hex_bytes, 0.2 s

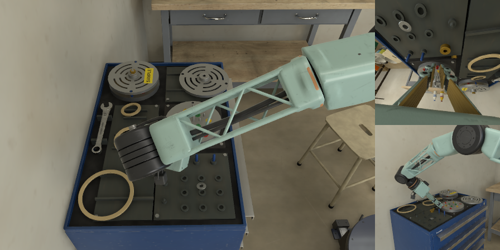R -13 712 577, 20 72 66, -95 0 30, 16. Camera 763, 0 74 67, 100 0 0

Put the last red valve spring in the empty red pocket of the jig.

8357F38497C47FF7C3E94
